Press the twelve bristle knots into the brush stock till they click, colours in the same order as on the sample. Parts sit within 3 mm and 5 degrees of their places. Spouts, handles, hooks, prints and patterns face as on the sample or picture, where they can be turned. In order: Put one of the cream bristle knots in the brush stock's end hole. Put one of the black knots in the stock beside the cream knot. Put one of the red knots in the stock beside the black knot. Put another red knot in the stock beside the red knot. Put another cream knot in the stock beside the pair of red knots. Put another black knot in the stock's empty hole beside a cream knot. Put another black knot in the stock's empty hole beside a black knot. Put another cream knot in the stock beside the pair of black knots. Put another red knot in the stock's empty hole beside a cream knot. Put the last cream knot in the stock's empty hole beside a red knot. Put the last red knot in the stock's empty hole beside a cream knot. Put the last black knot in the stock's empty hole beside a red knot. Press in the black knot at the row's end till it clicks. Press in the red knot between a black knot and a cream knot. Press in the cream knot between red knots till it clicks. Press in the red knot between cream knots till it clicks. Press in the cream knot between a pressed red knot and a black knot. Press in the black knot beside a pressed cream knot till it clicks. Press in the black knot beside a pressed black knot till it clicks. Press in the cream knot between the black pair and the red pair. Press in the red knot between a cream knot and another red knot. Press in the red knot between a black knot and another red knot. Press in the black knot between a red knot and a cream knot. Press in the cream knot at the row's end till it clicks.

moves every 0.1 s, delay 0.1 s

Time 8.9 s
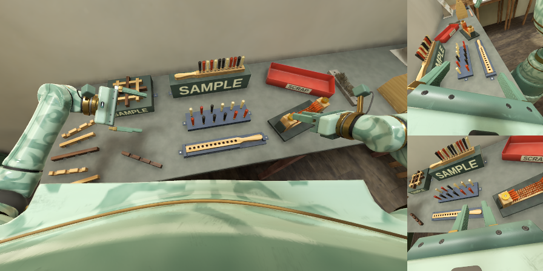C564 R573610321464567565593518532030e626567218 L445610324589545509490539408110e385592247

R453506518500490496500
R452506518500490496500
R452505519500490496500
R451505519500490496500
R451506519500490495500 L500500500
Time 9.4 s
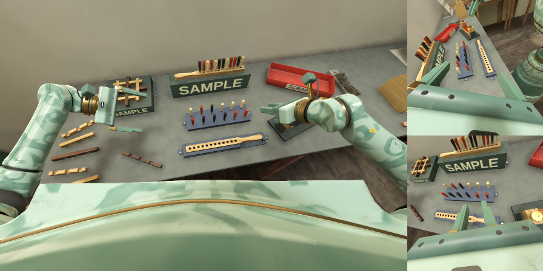C564 R548614331459570558587511548030e619580241 L445610324589545509490539408110e385592247

R451506518500490495500
R452506518500490496500
R452506518499490496500
R452507518500490495500
R452508518500490495500
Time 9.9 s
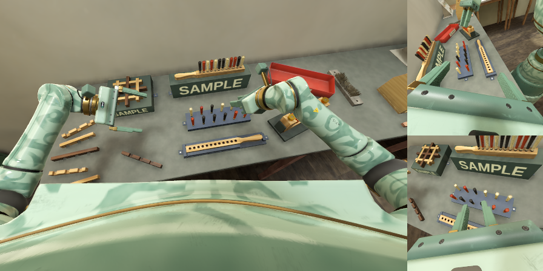C564 R523617341455574550577504563030e602590263 L445610324589545509490539408110e385592247

R453509518500490496500
R453510518500490496500e464495534
R455512517500491496500e468487535
R463512515500492497500e473486530
R472512511500494498500e479488522
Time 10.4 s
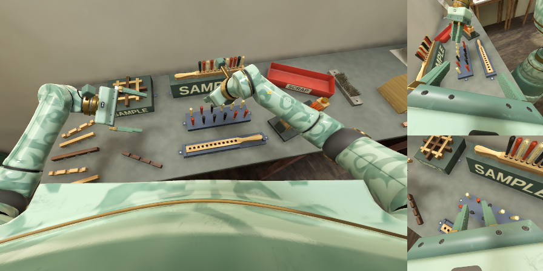C564 R498623350454578542565498576030e583588282 L445610324589544509490539408110e386592247

R482509507500496499500e486493513
R490506503
R497503501500500500500
hold
hold
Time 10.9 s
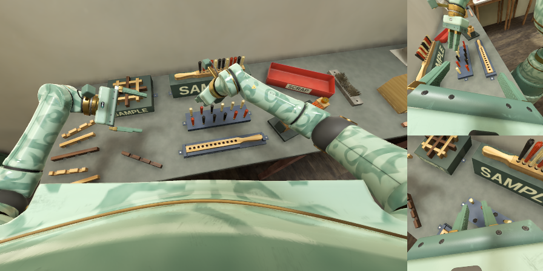C564 R491626353453579539561497579030e576585289 L445610324589544509490539408110e385592247

hold
R497507501500498500500
R492514502500495500500
R485523503500492500500
R480530505500490500500
R478538506500489500500
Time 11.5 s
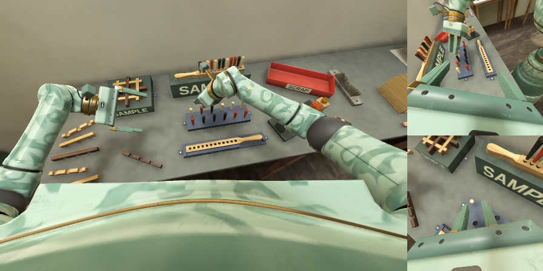C564 R488632354451579536556497583030e572586289 L445610324589544509490539408110e385592247

R480542505500489500500
R487540503500490500500
R496534501500492500500
R500523500
R501513499
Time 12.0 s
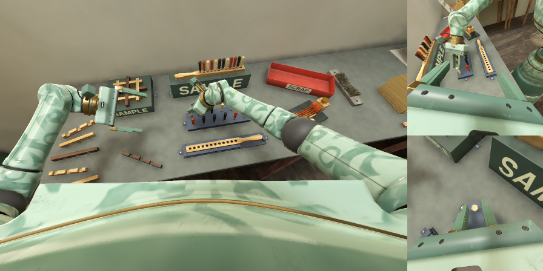C564 R480652356445579526540497592030e557587290 L445610324589544509490539408110e386592247

R501505499
hold
R500500500
R500500500
hold
R500500500500500500482
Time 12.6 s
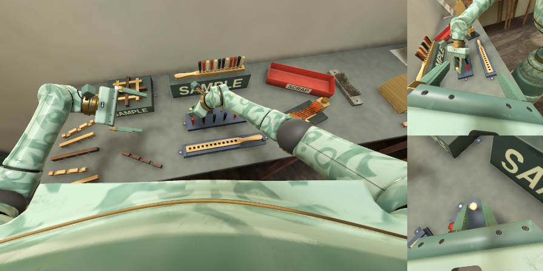C564 R480656356445579526540497592030e555588289 L445610324589544509490539408110e385592247

hold
hold
R500499499
R500498499500499500500
R500493499500498500500
R500487499500497500500
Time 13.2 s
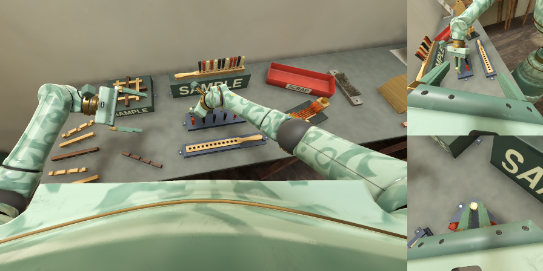C564 R480655356445579526539497592014e555588289 L445610324589544509490539408110e385592247

R496481494500495500500
R491478487500493500500
R490480474500492500500
R492484462500492500500
R496488454500492500500
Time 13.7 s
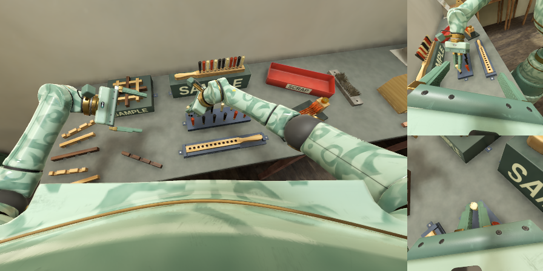C564 R477646351443579521530497595014e561586291 L445610324589544509490539408110e386592247

R500491452500492500500e524509486
R503494452500492500500
R505497453499492500500
R507501454499492500500
R507503458499492501500
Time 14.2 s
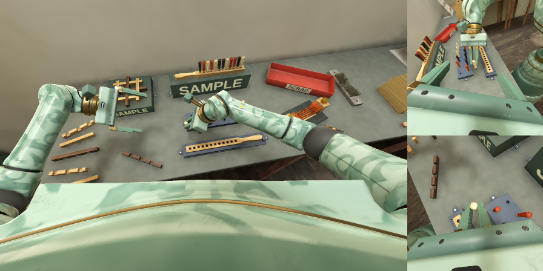C564 R477642327441579513516496599014e573590284 L445610324589544509490539408110e386592247

R506509469499493501500
R504513482500495500500
R501512492500497500500
R500508497
hold
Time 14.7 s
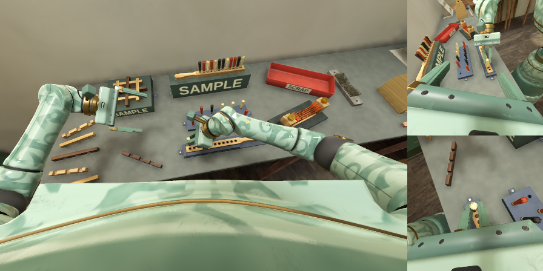C564 R480647313439579507506497600014e579593279 L445610324589544509490539408110e386592247

hold
hold
hold
R501502496
R501504493
R501507494
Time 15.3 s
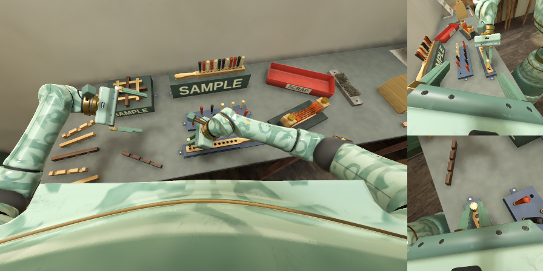C564 R480648312439579506506497600014e579593279 L445610324589544509490539408110e386592247

R500508497
R500510499
R500511500
R500507500
hold
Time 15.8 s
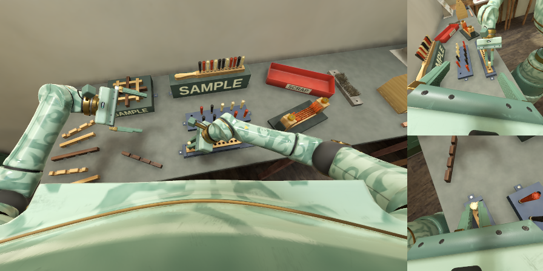C564 R480652311439579506506497600014e578595277 L445610324589544509490539408110e386592247

hold
R500500500500500499516
hold
R500500500500500500500
hold
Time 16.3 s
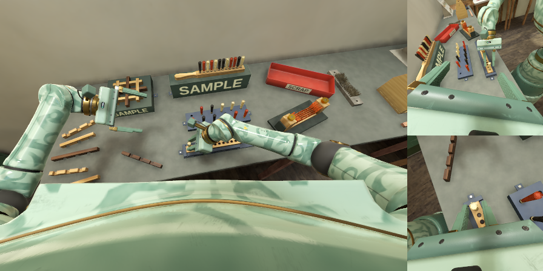C564 R480653311439579506506497600030e578595277 L445610324589544509490539408110e386592247

R501496499
R500489499500501500500
R500481502500504500500
R501473504500508500500
R506472513500511499500
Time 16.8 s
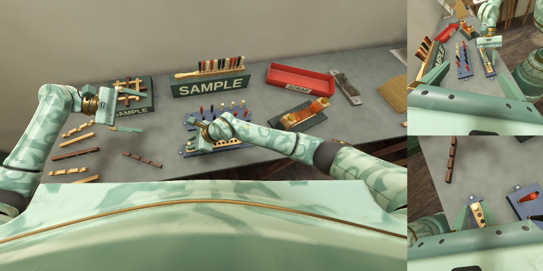C564 R480649311439579507508497600030e579594277 L445610324589544509490539408110e386592247

R512477526500512499500
R517486537500512499500
R519494542500512500500
R519501542500512500500
R519506542500512499500
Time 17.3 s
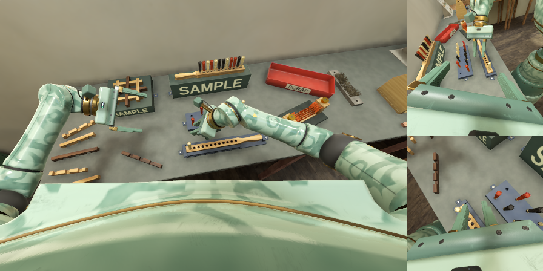C564 R486640325443580519529497596030e582591280 L445610324589544509490539408110e386592247

R518513539500512499500
R516522535500512499500
R512527525500511499500
R506528512500509499500
R501524502501506500500
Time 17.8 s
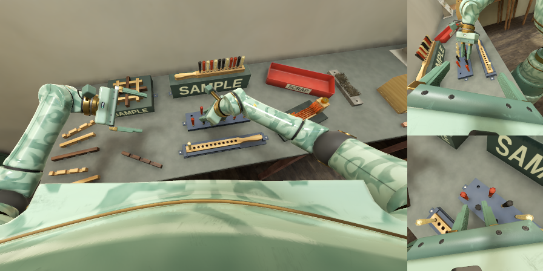C564 R495648344450581530548498588030e578591281 L445610324589544509490539408110e386592247

R500516499501503500500
R500508499
hold
hold
hold
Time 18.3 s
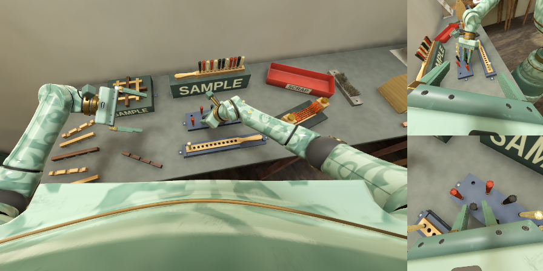C564 R495656345452581533553497585030e575594279 L445610324589544509490539408110e385592247

hold
R500500500500500500482
hold
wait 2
R500498500
R500493500500498500500
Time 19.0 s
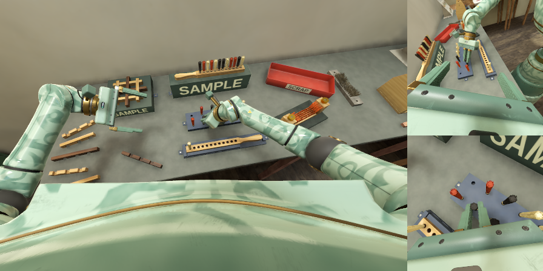C564 R495656345452581533553497585014e575594279 L445610324589544509490539408110e386592247

R500486499500494500500
R499479494500490500500
R496475488500488500500
R492477476500487500500
R487482463499487500500
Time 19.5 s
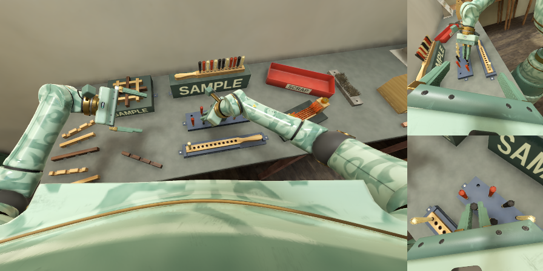C564 R495648343448581527542497591014e579590282 L445610324589544509490539408110e386592247

R485489456499487500500
R485493455500486500500
R486498457500486500500
R486502460499487500500
R489508470499488500500e497506495
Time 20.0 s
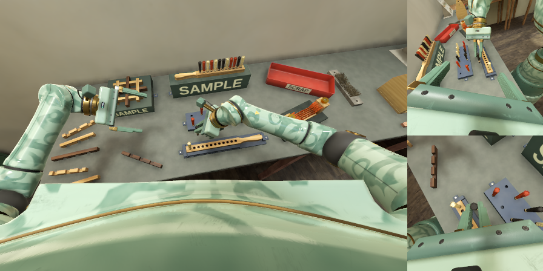C564 R488642322443581514519496598014e583590281 L445610324589544509490539408110e386592247

R494512482500491500500
R498512492500495500500
R499508498
R500504500
hold
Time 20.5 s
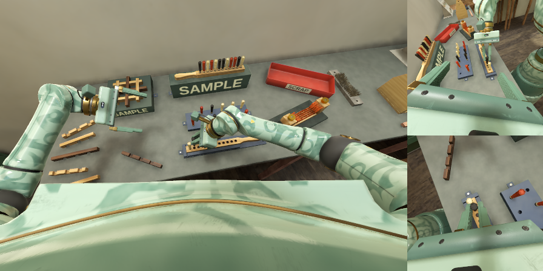C564 R484647313442581506506497600014e582592279 L445610324589544509490539408110e385592247

hold
hold
R500502497
R500505494500499500500
R500507495
R500508498
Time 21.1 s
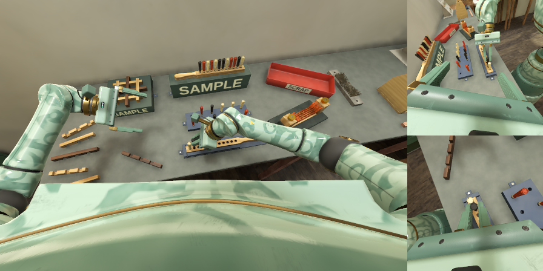C564 R484648312442581506506497600014e582592278 L445610324589544509490539408110e385592247

R500510500
R500511500
R500507499
hold
hold
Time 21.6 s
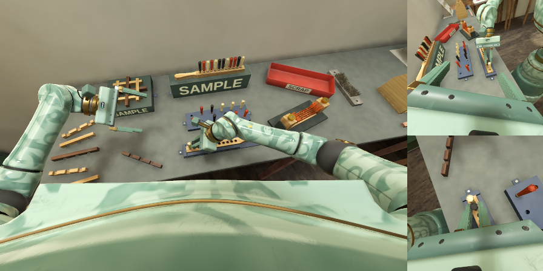C564 R484653312442581506505497600014e580594277 L445610324589544509490539408110e385592247

hold
R500501500500500500516
hold
hold
hold
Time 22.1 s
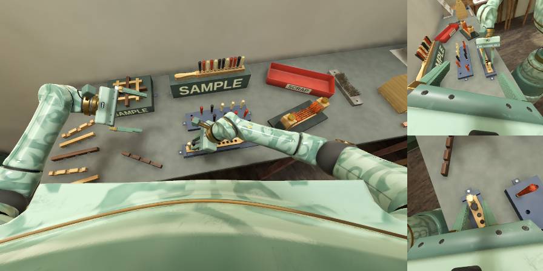C564 R484653311442581506506497600030e580594277 L445610324589544509490539408110e385592247

R500495499500501500500
R500489500500502500500
R500481501500505500500
R500473504500509500500
R500475515500513500500
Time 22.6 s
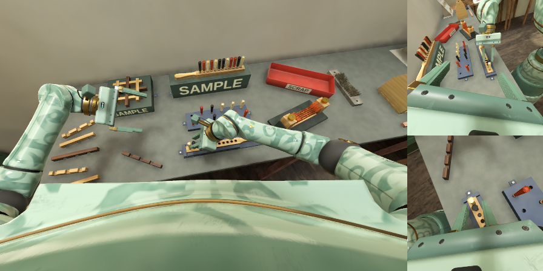C564 R484647312442581509511497599030e582593277 L445610324589544509490539408110e385592247

R498486531500514501500
R497497543500514501500
R497505547500515500500
R498510546500515500500
R498514544501514500500
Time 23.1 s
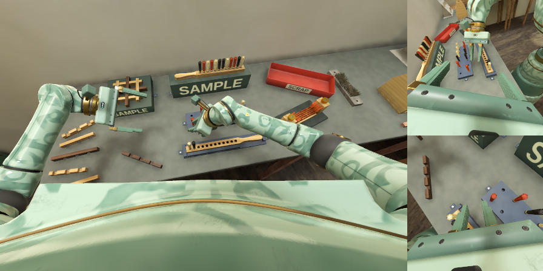C564 R483644330446581523536498593030e577593280 L445610324589544509490539408110e386592247

R499519535501513500500
R499523520501511500500
R500522506501508500500
R501516500
R501508499
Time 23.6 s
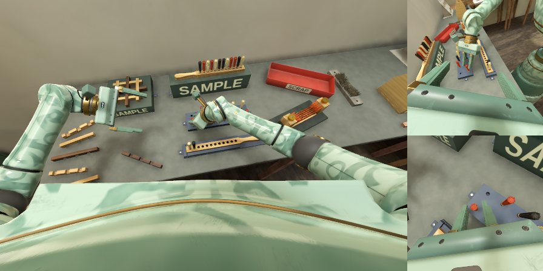C564 R483654342451581533553497585030e566595281 L445610324589544509490539408110e386592247

R500503500
hold
hold
hold
R501500499500501500482
hold
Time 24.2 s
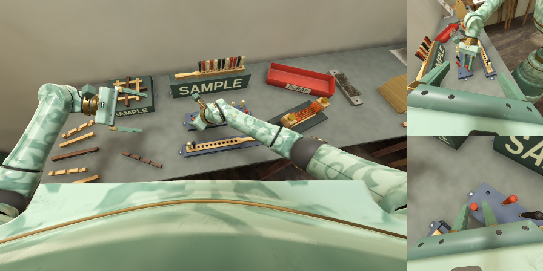C564 R483655343451580534553497585030e565596280 L445610324589544509490539408110e385592247

R500500500
hold
R500495500500498500500
R500488500500495500500
R501480496500490500500
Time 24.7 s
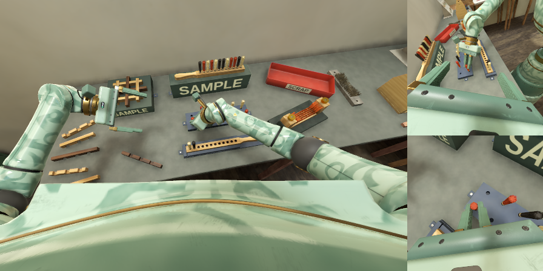C564 R483654342451580533552497585014e566596280 L445610324589544509490539408110e386592247

R502473488500486500500
R506474475499484500500
R509480460499483500500
R511488451500483500500
R512495449500483500500
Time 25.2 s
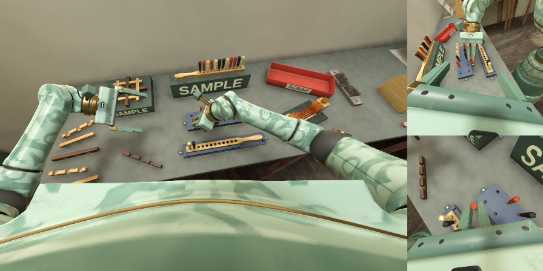C564 R486643330444581519528497596014e576591283 L445610324589544509490539408110e386592247

R510502456499484500500
R507510469499487500500
R503513483499491500500
R501511493
R500506498500498500500
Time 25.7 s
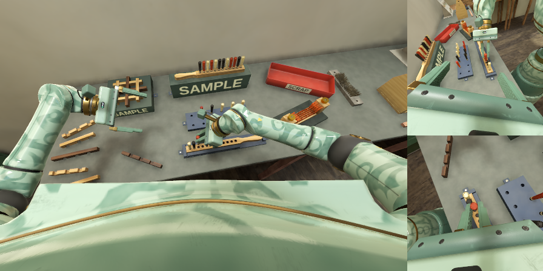C564 R489646314441581506507497600014e586590278 L445610324589544509490539408110e385592247

R500503499
hold
hold
hold
R501502497
R501504494
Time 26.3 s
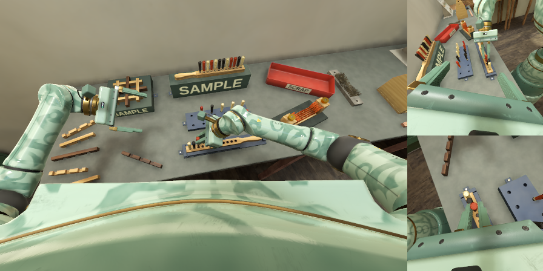C564 R489647314441581506506497600014e586591278 L445610324589544509490539408110e385592247

R500507495
R500509498
R500510500
R500510500
R500507499
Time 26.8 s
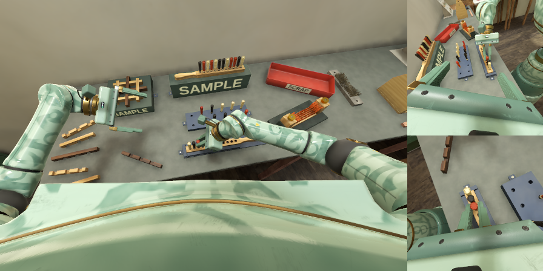C564 R489652312441581506506497600014e585592277 L445610324589544509490539408110e386592247

R500502499
hold
hold
R500501500500500500516
hold
hold
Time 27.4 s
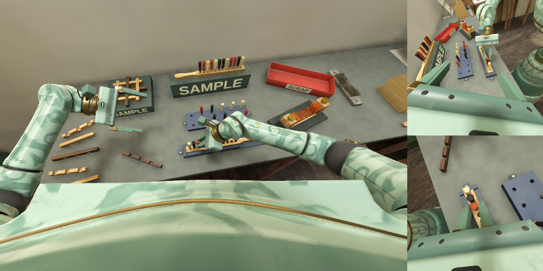C564 R489653312441580506506497600030e585593276 L445610324589544509490539408110e385592247

R500499499
R501495499
R501488500500501500500
R500479503500504500500
R500471506500509500500
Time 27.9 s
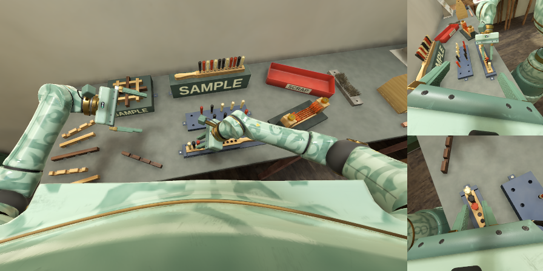C564 R489650312441580507507497600030e585592276 L445610324589544509490539408110e385592247

R501472518500511501500e502498502
R503482536500512501500
R503493548500512500500
R504499553500512500500
R504503553500513501500
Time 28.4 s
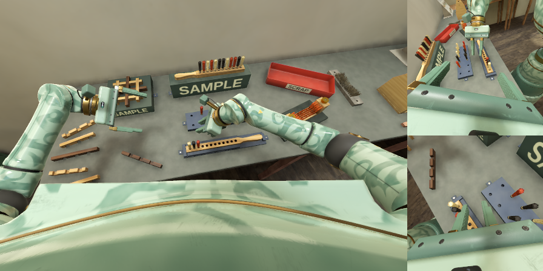C564 R490641328443580518527497596030e584590280 L445610324589544509490539408110e385592247

R504507551501513501500
R504511551501512500500
R504515550501512500500
R503521540501512500500
R502526522501510500500
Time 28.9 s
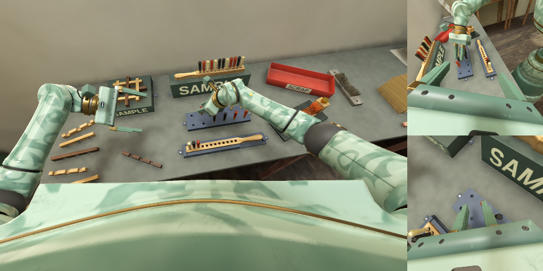C564 R493646355448580530547498588030e572589286 L445610324589544509490539408110e385592247

R501525508501507500500
R501517501
R501509500
hold
hold
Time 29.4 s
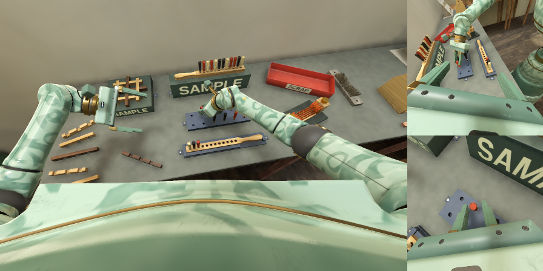C564 R493655359450579535554497584030e565591286 L445610324589544509490539408110e385592247

hold
hold
hold
R500500499500500500482
hold
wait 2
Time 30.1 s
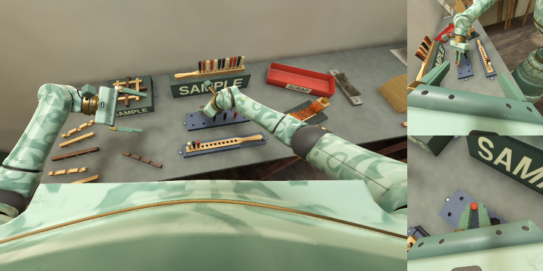C564 R493655359450579535554497584014e565591286 L445610324589544509490539408110e385592247

R500496500500499500500
R500490500500497500500
R500482497500494500500
R500476491500491500500
R500476480500489500500
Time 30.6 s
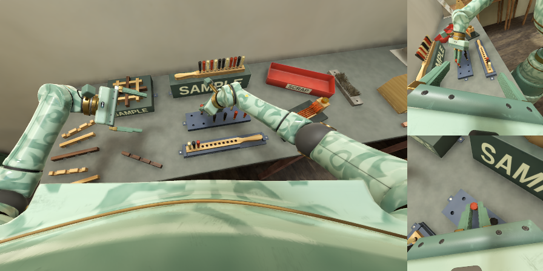C564 R493650358448579532549497587014e567590287 L445610324589544509490539408110e385592247

R501482466500488500500
R501487457500488500500
R501492453499488500500
R501495452499488500500e522504485
R501497451499488500500
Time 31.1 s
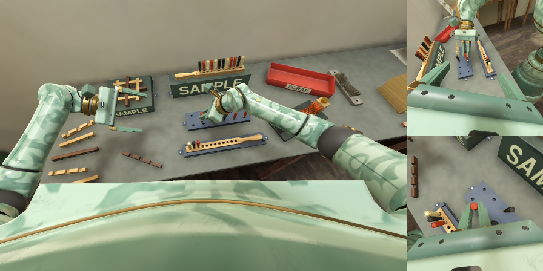C564 R493642339443580521530497595014e580588284 L445610324589544509490539408110e385592247

R501500452499488500500
R501502455500488500500
R501506463500489500500
R501512474499490500500
R500513486499493500500
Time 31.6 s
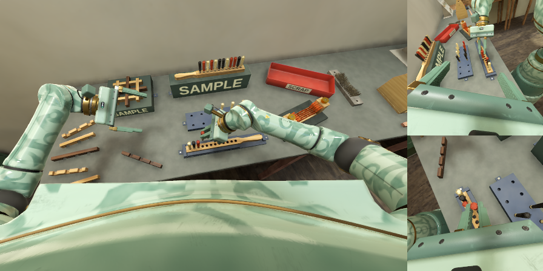C564 R494644317440580509510496599014e589590277 L445610324589544509490539408110e385592247

R500510495
R500505499
R500502500
hold
hold
R500502497
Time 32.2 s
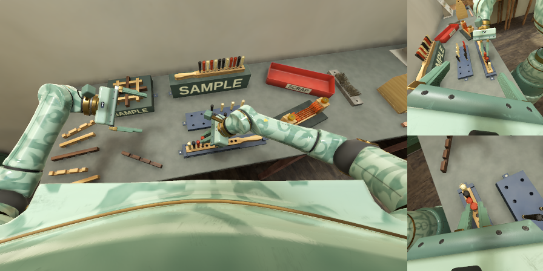C564 R494647315440580506506497600014e589591276 L445610324589544509490539408110e385592247

R500504494
R500507495
R500509498
R500510499
R500510500
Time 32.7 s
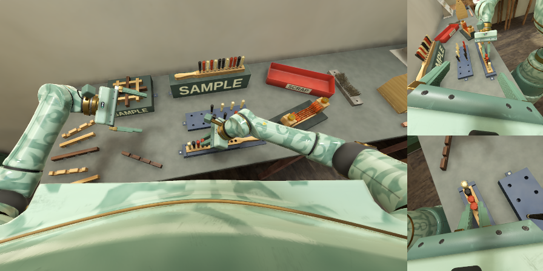C564 R494651313440580506506497600014e589592275 L445610324589544509490539408110e385592247

R500506500
hold
hold
R501502499500500500516
hold
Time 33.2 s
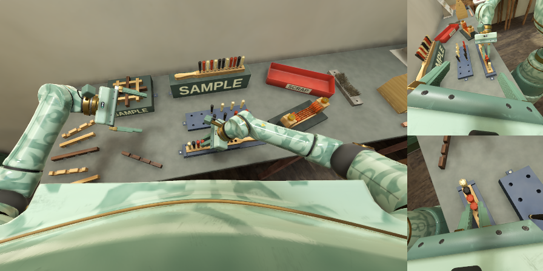C564 R494653313440580506506497600019e588592274 L445610324589544509490539408110e385592247

R500500500
hold
R500498500
R500492500
R500485500500501500500
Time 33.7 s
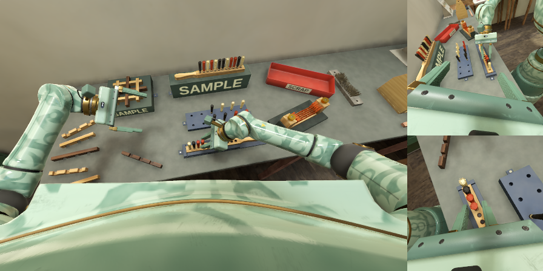C564 R494653313440580506506497600030e588593274 L445610324589544509490539408110e385592247

R502477504500505500500
R505472510500508500500
R512478525500508500500
R518489538500508500500
R522497545500509500500
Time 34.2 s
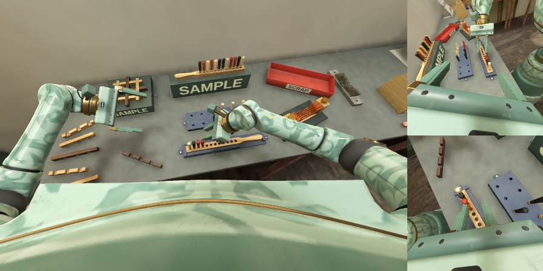C564 R497642320441580512516497599030e591589276 L445610324589544509490539408110e385592247

R523499547500509500500
R523501546500509500500
R522502546500509500500
R522503546500509499500
R522505546500509499500
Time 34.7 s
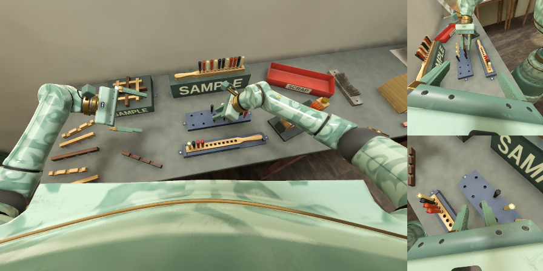C564 R509643345444580521532498595030e590585281 L445610324589544509490539408110e385592247

R522509545501509500500
R520514540501508500500
R513521525501507499500
R505526509500506499500
R501522500
